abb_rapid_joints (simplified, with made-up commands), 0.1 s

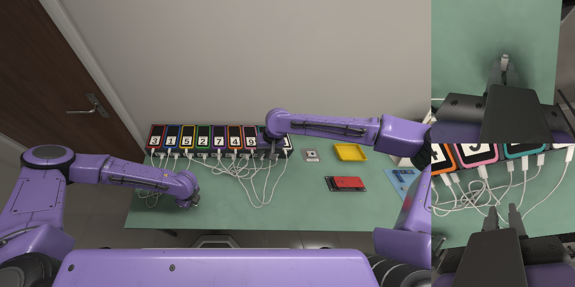R joints 104 48 59 108 -65 -80 80, 475 -203 952, 0 0 -100, -1 -100 0, 22. L joints 77 39 62 122 -98 -78 -3, 315 106 826, 0 0 -100, -89 45 0, 11. Torso joints 837. Base. Head 0 55. Camera 122 0 1542, 57 0 -82, 0 -100 0
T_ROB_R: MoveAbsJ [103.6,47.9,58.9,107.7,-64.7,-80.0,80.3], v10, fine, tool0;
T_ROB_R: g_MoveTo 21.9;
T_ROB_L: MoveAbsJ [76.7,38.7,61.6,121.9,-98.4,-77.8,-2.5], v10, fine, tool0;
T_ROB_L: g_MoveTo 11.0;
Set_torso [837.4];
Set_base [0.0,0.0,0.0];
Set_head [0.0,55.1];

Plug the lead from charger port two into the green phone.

T_ROB_L: MoveAbsJ [80.0,40.0,62.6,125.3,-94.4,-80.3,-1.5], v150, fine, tool0;
T_ROB_L: g_MoveTo 0.2;
Set_base [0.2,0.0,0.0];
